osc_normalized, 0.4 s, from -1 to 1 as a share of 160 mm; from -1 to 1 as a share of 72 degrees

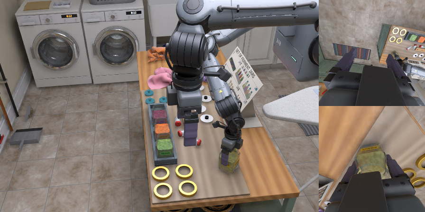R 259 26 78, 0 0 -100, 68 74 0, 80. L 527 419 606, 0 0 -100, 0 -100 0, 94. Base. Camera 639 1023 1121, -6 -80 -59, -99 10 -3

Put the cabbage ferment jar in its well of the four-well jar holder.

[0.005, -0.005, 0.057, 0.000, 0.000, 0.000, -0.49, 0.000, 0.000, 0.000, 0.000, 0.000, 0.000, -1.00, 0.000, 0.000, 0.000]
